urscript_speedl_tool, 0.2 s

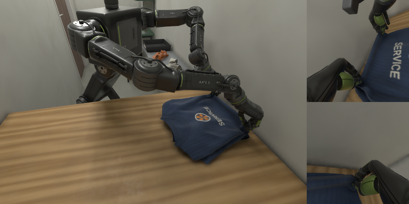R 400 453 430, 13 99 -5, 94 -14 -32, 0, tips 19 42 123, 23 57 127, 8 49 127, -12 47 121, -28 50 109. L 339 453 657, 14 99 -5, -92 14 38, 0, tips 14 -47 124, 16 -62 127, 4 -59 126, -12 -48 120, -28 -53 109. Base. Camera 547, 1 62 78, 100 -2 0

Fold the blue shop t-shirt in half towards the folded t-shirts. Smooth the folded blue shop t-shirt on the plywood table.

speedl(in_tool([0.003, 0.004, 0.001, -0.02, 0.01, 0.00]), a=5) # right
rq_move(255) # right
set_thumb([0.000, 0.000, 0.000]) # right
set_index([0.000, 0.000, 0.000]) # right
set_middle([0.000, 0.000, 0.000]) # right
set_ring([0.000, 0.000, 0.000]) # right
set_little([0.000, 0.000, 0.000]) # right
speedl(in_tool([-0.004, -0.002, 0.003, 0.00, 0.00, 0.00]), a=5) # left
rq_move(255) # left
set_thumb([0.000, 0.000, 0.000]) # left
set_index([0.000, 0.000, 0.000]) # left
set_middle([0.000, 0.000, 0.000]) # left
set_ring([0.000, 0.000, 0.000]) # left
set_little([0.000, 0.000, 0.000]) # left
set_base([0.000, 0.000, 0.00])
